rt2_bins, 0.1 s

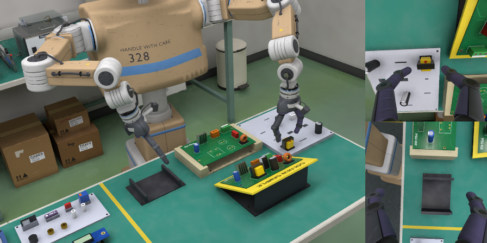R 393 -138 112, -8 33 -94, 98 19 -2, 126, tips 0 -91 135, 0 90 136. L 468 313 68, 0 0 -100, 18 -98 0, 64, tips 0 41 146, 0 -40 146. Base. Camera 1539 -429 898, -81 28 -51, 38 92 -8

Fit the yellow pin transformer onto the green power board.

0 128 128 128 128 128 128 0 128 128 128 128 128 128 128 128 125 128 128 128 138 128 124 128 128 133 128 128 128 128
